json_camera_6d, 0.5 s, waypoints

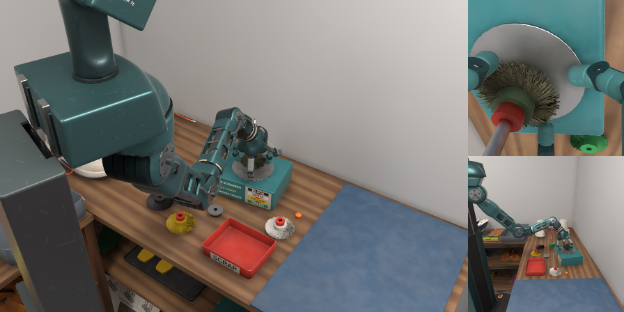R 59 31 1527, 2 66 75, -92 30 -24, 78, tips 0 -56 153, 27 15 150, -48 28 152. Base. Camera 1839, 0 -80 -60
{"arm": {"position": [0.059, 0.031, 1.527], "rotation": [0.387, 0.686, -0.616, -0.922, 0.303, -0.242], "gripper": 0.078, "thumb": [0.000, -0.056, 0.153], "index": [0.027, 0.015, 0.150], "middle": [-0.048, 0.028, 0.152]}, "base": [0.000, 0.000, 0.000]}

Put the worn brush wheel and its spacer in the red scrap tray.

{"arm": {"position": [0.059, -0.029, 1.481], "rotation": [0.385, 0.687, -0.616, -0.923, 0.303, -0.239], "gripper": 0.062, "thumb": [0.000, -0.043, 0.152], "index": [0.026, 0.014, 0.150], "middle": [-0.029, 0.017, 0.150]}, "base": [0.000, 0.000, 0.000]}
